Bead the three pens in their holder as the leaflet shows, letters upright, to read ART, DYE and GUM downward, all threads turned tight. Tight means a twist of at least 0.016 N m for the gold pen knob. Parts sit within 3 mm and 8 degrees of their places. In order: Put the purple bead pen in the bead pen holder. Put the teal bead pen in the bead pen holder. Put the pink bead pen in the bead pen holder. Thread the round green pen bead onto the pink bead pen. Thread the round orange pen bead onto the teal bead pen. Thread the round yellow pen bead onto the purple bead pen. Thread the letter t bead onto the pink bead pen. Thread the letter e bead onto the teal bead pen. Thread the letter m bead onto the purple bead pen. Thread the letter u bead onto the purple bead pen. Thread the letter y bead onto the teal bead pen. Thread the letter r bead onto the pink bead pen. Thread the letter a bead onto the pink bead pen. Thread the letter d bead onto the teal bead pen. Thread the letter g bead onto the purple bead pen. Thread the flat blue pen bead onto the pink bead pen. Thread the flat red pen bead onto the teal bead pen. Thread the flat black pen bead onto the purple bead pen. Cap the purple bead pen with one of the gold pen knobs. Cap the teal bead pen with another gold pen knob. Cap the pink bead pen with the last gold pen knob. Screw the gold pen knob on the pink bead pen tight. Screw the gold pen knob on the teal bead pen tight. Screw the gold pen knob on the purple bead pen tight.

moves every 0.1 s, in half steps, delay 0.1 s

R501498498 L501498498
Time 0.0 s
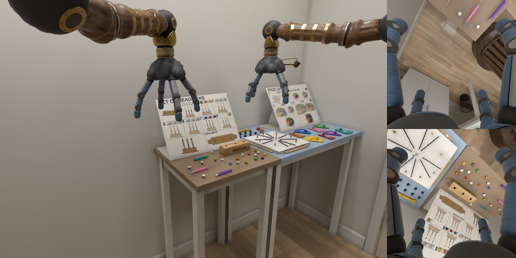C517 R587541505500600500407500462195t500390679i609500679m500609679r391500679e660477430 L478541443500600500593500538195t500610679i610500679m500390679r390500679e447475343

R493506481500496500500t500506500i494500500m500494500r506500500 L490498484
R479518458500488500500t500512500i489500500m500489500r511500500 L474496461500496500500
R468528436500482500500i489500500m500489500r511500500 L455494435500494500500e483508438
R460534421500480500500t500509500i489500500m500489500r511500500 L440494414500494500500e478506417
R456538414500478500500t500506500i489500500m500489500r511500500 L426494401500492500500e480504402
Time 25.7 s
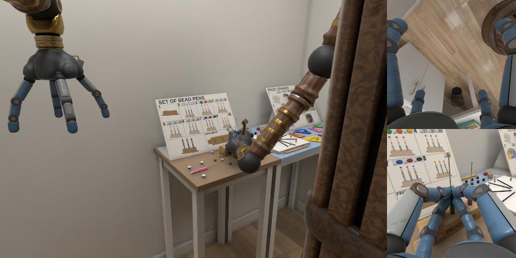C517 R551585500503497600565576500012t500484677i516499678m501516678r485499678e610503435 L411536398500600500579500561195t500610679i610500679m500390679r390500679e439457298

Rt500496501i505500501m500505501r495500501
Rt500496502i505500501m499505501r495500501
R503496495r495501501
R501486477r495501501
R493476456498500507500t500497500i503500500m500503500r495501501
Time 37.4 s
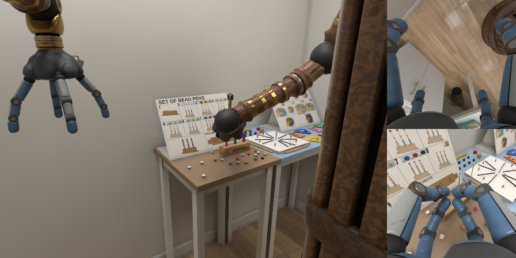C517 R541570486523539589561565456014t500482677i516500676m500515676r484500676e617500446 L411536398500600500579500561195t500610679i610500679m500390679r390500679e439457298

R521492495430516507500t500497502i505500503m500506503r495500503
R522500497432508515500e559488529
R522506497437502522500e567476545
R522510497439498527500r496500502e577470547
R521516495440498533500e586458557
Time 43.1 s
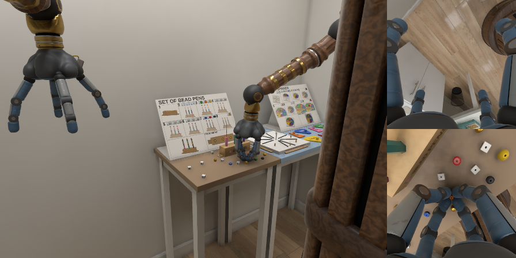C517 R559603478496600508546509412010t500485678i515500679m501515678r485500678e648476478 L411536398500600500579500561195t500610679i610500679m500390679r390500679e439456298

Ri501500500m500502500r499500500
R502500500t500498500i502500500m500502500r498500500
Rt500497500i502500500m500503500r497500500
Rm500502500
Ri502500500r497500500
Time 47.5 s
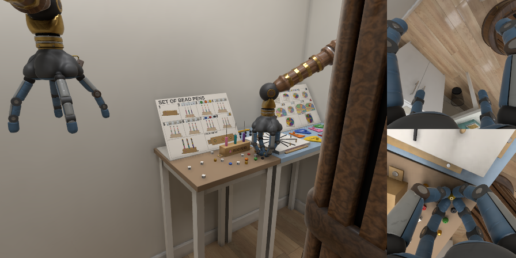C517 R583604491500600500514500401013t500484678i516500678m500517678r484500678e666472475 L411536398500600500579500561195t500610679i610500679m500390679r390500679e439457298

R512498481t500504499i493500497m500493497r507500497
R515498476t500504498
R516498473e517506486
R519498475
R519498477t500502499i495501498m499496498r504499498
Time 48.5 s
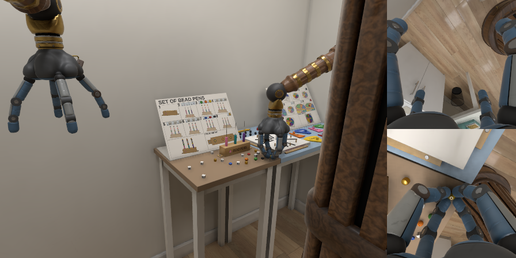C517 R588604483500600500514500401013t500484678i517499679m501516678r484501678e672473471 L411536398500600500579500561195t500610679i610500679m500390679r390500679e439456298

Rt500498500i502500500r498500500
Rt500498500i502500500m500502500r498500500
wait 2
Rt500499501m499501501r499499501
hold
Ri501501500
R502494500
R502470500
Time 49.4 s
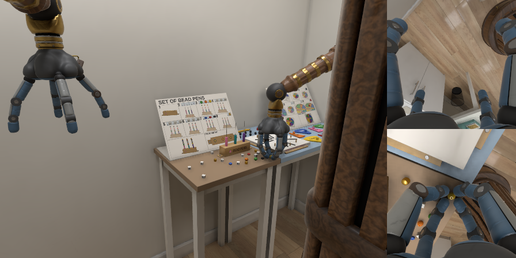C517 R588604483500600500514500401020t500480679i519499678m500520679r480500679e672473472 L411536398500600500579500561195t500610679i610500679m500390679r390500679e439456298

R500442500
R494420499
R487406497
R483400498
R481400498e508464523
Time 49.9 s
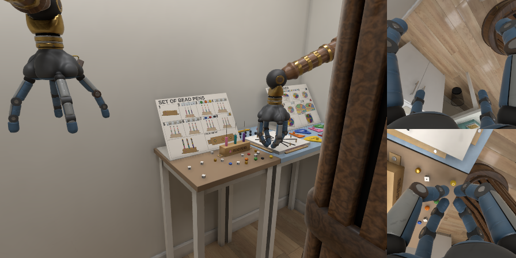C517 R586587483500600500513500401020t500480679i520500679m500520679r480500679e677465476 L411536398500600500579500561195t500610679i610500679m500390679r390500679e439456298

R479400499e504466524
R481404498e500466525
R485422498
R490442500
R496468499
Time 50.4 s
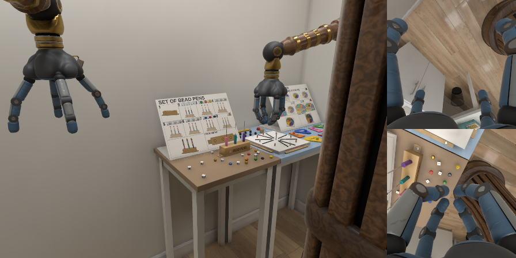C517 R581561483500600501513501401020t500480679i520500679m500520679r480500679e680455482 L411536398500600500579500561195t500610679i610500679m500390679r390500679e439456298

hold
hold
hold
Rt500499500i501500501m500501500r499500500
Rt500487504i517500506m500513504r484500506
Rt500458509i560500509m500542509r443500509
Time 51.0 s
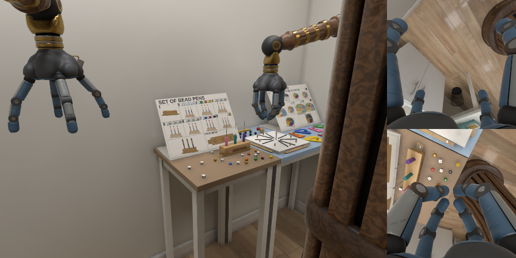C517 R580557483500600500514500401021t500480679i521500679m500520679r480500679e679454483 L411536398500600500579500561195t500610679i610500679m500390679r390500679e439456298

Rt500433505i592500498m500565506r397500492
Rt500436499i599500480m500576496r401500480
Rt500450492m500555491r431500475
Rt500472493i534500482
Rt500486495i516500489m500512496r484500489
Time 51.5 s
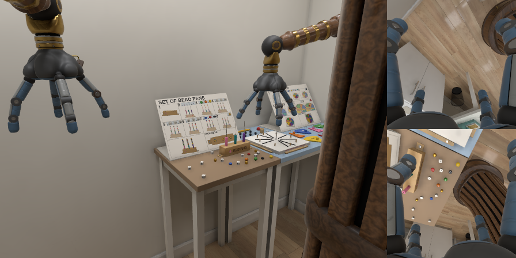C517 R580557483500600500514500401184t500399682i631500669m500603681r368500668e679454483 L411536398500600500579500561195t500610679i610500679m500390679r390500679e439456298

Ri513500490r489500491
hold
R501498498t500507500m500497500
R495496497t500513500m500491500
R488496495t500513500m500489500
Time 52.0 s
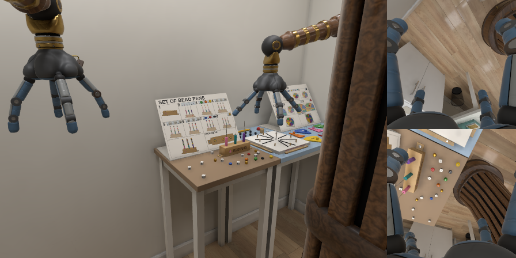C517 R580557483500600500514500401194t500394679i646500658m500608679r354500658e679454483 L411536398500600500579500561195t500610679i610500679m500390679r390500679e439456298

Rt500509500m500489500
Rt500505500m500490500
Rt500504500m500490500
Rt500504500m500490500
Rt500506500m500490500
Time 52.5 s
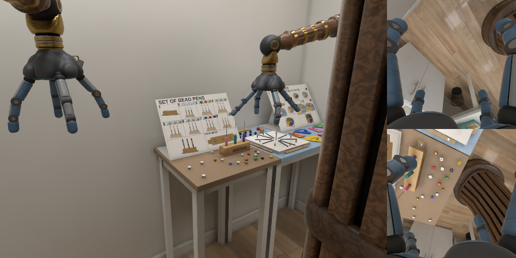C517 R578557482500600500514500401163t500408679i646500658m500591679r354500657e678454483 L411536398500600500579500561195t500610679i610500679m500390679r390500679e439456298

Rt500507500m500489500
R501498498t500508500m500489500
Rt500507500m500489500
Rt500507500m500489500e501514489
Rt500507500m500489500e507530478
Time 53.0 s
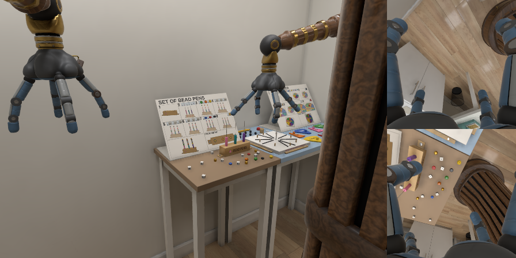C517 R578557482500600500514500401137t500418679i646500658m500575679r354500657e678454483 L411536398500600500579500561195t500610679i610500679m500390679r390500679e439456298

Rt500508500m500489500e505526480
Rt500508500m500488500
Rt500508500m500488500
Rt500510500m500487500
R502500500t500512500m500487500
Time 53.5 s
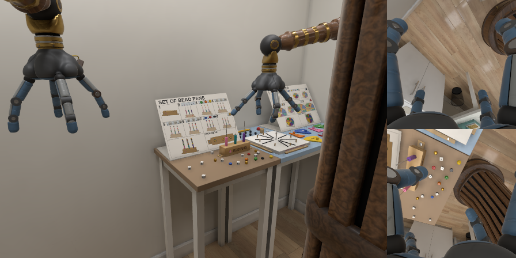C517 R578557482500600500514500401108t500430679i646500658m500558679r354500657e679459480 L411536398500600500579500561195t500610679i610500679m500390679r390500679e439457298

Rt500512500m500487496
Rt500512500m500487491
Rt500513500m500488488
Rt500513497m500488487
Rt500513492m500488492
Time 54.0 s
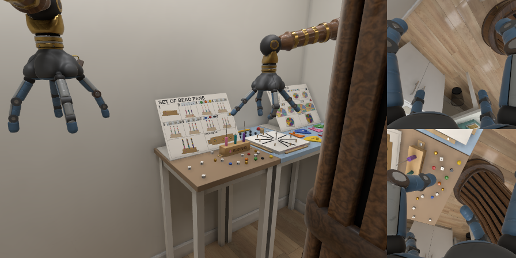C517 R578557482500600500514500401069t500450679i646500658m500538669r354500657e679459480 L411536398500600500579500561195t500610679i610500679m500390679r390500679e439457298

Rt500512488m500489495
R500496498500514500500t500512487m500490499
R497492497500536502500t500512491m500494499
R495500495501556504500m500495500
R494512493503572503500t500506499m500496500
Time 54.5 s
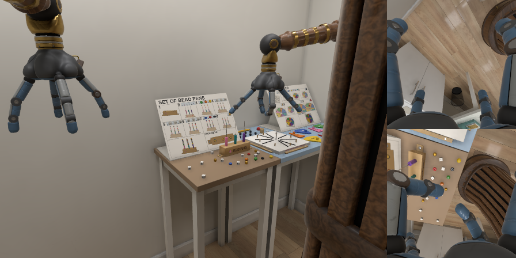C517 R577556482499600500495500400035t500470663i646500658m500524663r354500657e680461477 L411536398500600500579500561195t500610679i610500679m500390679r390500679e439457298

R492522494503580503500t500504500e497576431
R490524494503580505500t500504500e493578423
R490524492503580503500t500504500
R490524492505580503500t500502499m500498499r501500500
R490524494507580502500t500503498i498500502m500495497r503500503
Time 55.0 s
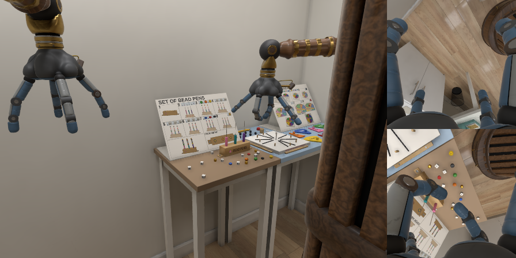C517 R574562481497600503427500431025t500476663i646500658m500521663r354500657e679480459 L411536398500600500579500561195t500610679i610500679m500390679r390500679e439457298

R492524494506580501500t500503500i500499500m501500500r500501500e467564424
R490526492504580501500t500502499i499500501m500498498r501500501e458562422
R490526492506580501500t500501501i501500499m500503501r499500499e453556425
R490536492506580499500r497500497e447550427
R490550492506580499500e442546430
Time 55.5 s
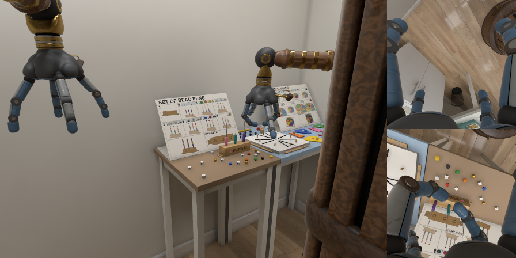C517 R571569480501600509400500502020t500479662i645500658m500519662r357500661e670497438 L411536398500600500579500561195t500610679i610500679m500390679r390500679e439457298

R492572494506566499500m500501501e446536441
R495592495504544499500e457524459
R500590498504524501500e471514476
R501572498e483508488
R504542499
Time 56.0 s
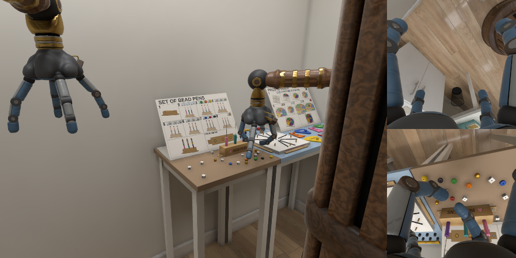C517 R569591479506599511412500547022t500479663i645500659m500521663r356500660e657505424 L411536398500600500579500561195t500610679i610500679m500390679r390500679e439457298

R504514499500498500500
hold
hold
R501518498
R501538498
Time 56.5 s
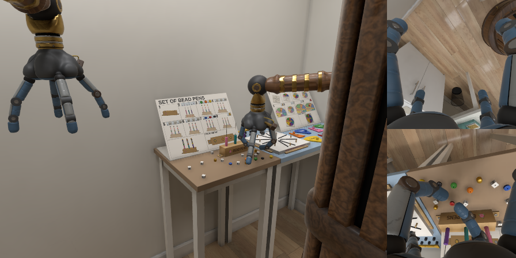C517 R569594479506599511411500546022t500479663i645500659m500521663r356500660e656506423 L411536398500600500579500561195t500610679i610500679m500390679r390500679e439457298

R502544500
R504538499
R504530499500500502500
R502522500
R501520498
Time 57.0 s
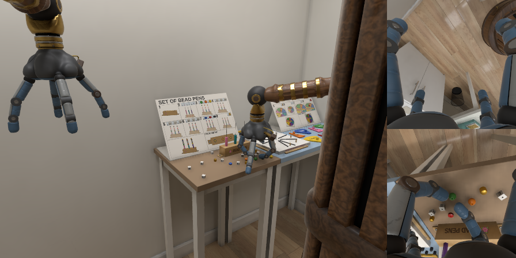C517 R569605479506599511411500546022t500479663i645500659m500521663r356500660e654507423 L411536398500600500579500561195t500610679i610500679m500390679r390500679e439457298

R501518498
R502510500
hold
hold
Rt500505500m500495500r498500498
hold
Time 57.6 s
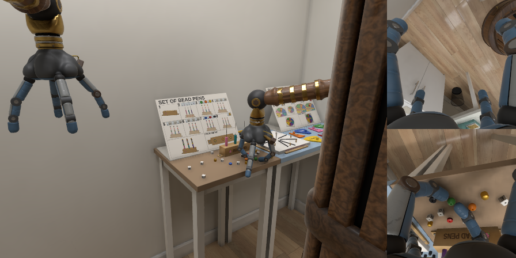C517 R569608479506599511411500546021t500479663i645500659m500521663r356500660e652507423 L411536398500600500579500561195t500610679i610500679m500390679r390500679e439457298

Rt500505500m500495500
Rt500505500m500495500
Rt500501499i500500499m500498498
Ri498500501r500500499
Ri497500502r501500501
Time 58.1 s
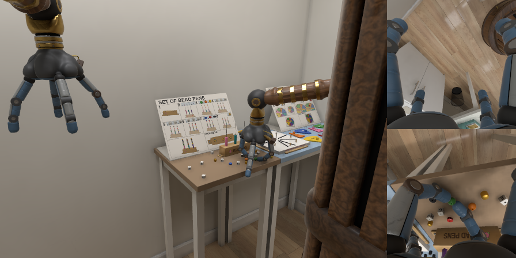C517 R569608479505599511411500546012t500484663i643500660m500516663r358500661e653507423 L411536398500600500579500561195t500610679i610500679m500390679r390500679e439457298

Ri499500501r501500501
Rt500501499m500498499r500500499
hold
hold
R502468500i500500499r505500503e505500497
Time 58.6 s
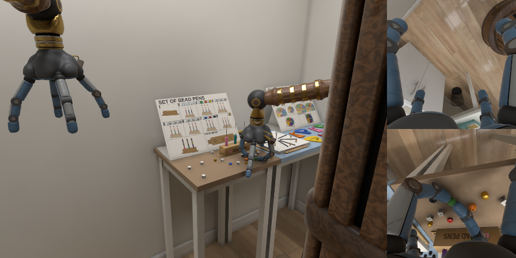C517 R569608479506599511411500546013t500484662i640500663m500516662r361500663e652507423 L411536398500600500579500561195t500610679i610500679m500390679r390500679e439457298

R502436500i499500500r504500503e516496500
R504420499e520494505
R502414500r502500502e516494508
R497408503e504498507
R487408507e486502503
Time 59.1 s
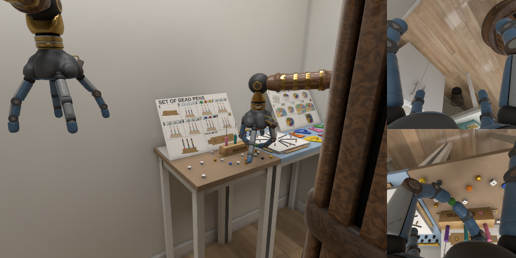C517 R569590479505599511411499546013t500484662i633500668m500516662r365500666e657505424 L411536398500600500579500561195t500610679i610500679m500390679r390500679e439457298

R470414520e456510498
R455424527e428516493
R459450525e428516491
R467474518e437512485
R473484517e441510477
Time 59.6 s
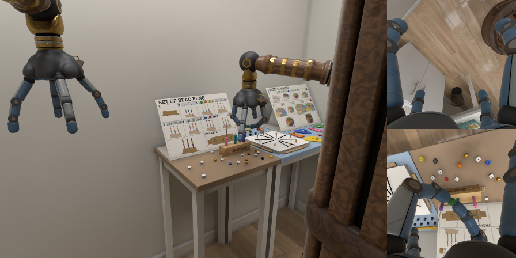C517 R560571485505599510411500546013t500484662i633500668m500516662r366500667e646508423 L411536398500600500579500561195t500610679i610500679m500390679r390500679e439457298

R475486514e449506486
R476486512e468500514
R475486514e489490546
R468484522e498478577
R461482526e498470593
